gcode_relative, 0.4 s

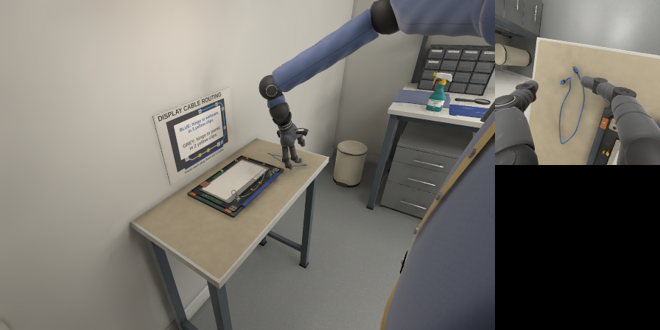R 729 -533 881, -10 -39 -92, -29 89 -35, 98, tips 0 -83 177, 15 14 178, -15 61 178. Base. Camera 164 330 1468, 61 -59 -52, -72 -70 -5

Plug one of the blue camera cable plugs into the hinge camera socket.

G91 G1 X-7.1 Y-0.9 Z-2.7 A-0.3 B-0.5 C-0.5 S98.0
